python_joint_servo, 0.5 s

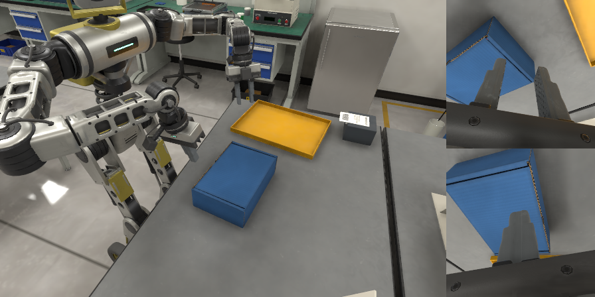R joints 82 43 -83 114 81 -77 -22, 431 -98 197, 17 25 -95, -98 -1 -18, 0. L joints 72 65 -68 122 81 -83 10, 415 226 217, 24 -17 -96, 70 71 5, 34. Torso joints 437. Base. Camera 806 -545 702, -41 66 -64, 85 53 1
right.servo_j([1.423, 0.757, -1.445, 1.983, 1.408, -1.342, -0.383])
right.gripper.move(0.000)
left.servo_j([1.260, 1.137, -1.190, 2.134, 1.410, -1.441, 0.176])
left.gripper.move(0.034)
torso.move(0.437)
base.move(0.000, 0.000, 0.000)

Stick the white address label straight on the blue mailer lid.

right.servo_j([1.423, 0.760, -1.445, 1.989, 1.407, -1.342, -0.382])
left.servo_j([1.260, 1.135, -1.190, 2.133, 1.409, -1.441, 0.177])
base.move(0.041, -0.001, -0.055)
